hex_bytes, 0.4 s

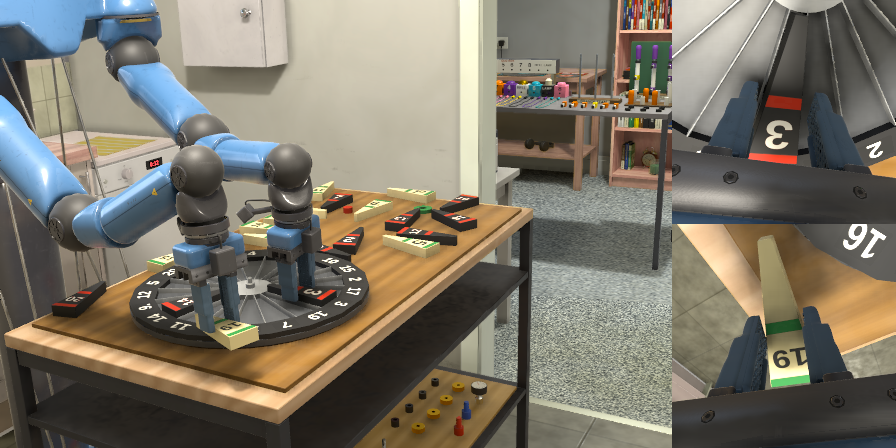R -195 482 1137, 6 100 -5, 76 -1 65, 33. L -90 520 1354, 1 99 12, 52 -10 85, 43. Base. Camera 569, -1 29 96, 100 5 0

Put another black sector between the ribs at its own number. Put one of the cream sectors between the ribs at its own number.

84B8E07F07DE7CF7F5BC780087570180080080091B800800800
